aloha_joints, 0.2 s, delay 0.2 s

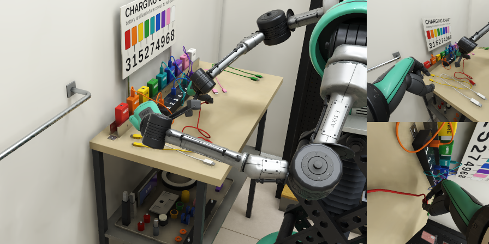R joints 70 6 -99 70 34 -114 69, 467 -103 55, -32 -69 -64, 93 -36 -8, 0, tips 16 35 124, 16 55 125, 6 44 67, -10 42 59, -22 40 54. L joints 0 51 8 96 112 -62 -40, 456 300 163, 5 -62 -78, -78 46 -42, 14, tips 15 -26 125, 15 -67 126, 7 -44 74, -10 -40 66, -21 -39 60. Torso joints 309. Base. Camera 17 1188 744, 33 -80 -50, -91 -40 4
[-0.008, 0.886, 0.147, 1.673, 1.962, -1.091, -0.701, 0.15, 0.015, -0.026, 0.125, 0.015, -0.067, 0.126, 0.007, -0.044, 0.074, -0.010, -0.040, 0.066, -0.021, -0.039, 0.060, 1.229, 0.098, -1.736, 1.228, 0.596, -1.995, 1.200, 0.00, 0.016, 0.035, 0.124, 0.016, 0.055, 0.125, 0.006, 0.044, 0.067, -0.010, 0.042, 0.059, -0.022, 0.040, 0.054, 0.309, 0.000, 0.000, 0.000]

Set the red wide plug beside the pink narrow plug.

[-0.009, 0.886, 0.147, 1.675, 1.960, -1.089, -0.702, 0.15, 0.015, -0.026, 0.125, 0.015, -0.068, 0.126, 0.007, -0.044, 0.074, -0.010, -0.040, 0.066, -0.022, -0.039, 0.060, 1.424, 0.288, -1.925, 1.632, 0.677, -2.001, 1.331, 0.01, 0.017, 0.047, 0.121, 0.018, 0.044, 0.122, 0.006, 0.045, 0.064, -0.010, 0.043, 0.057, -0.022, 0.042, 0.051, 0.310, 0.000, 0.000, 0.000]
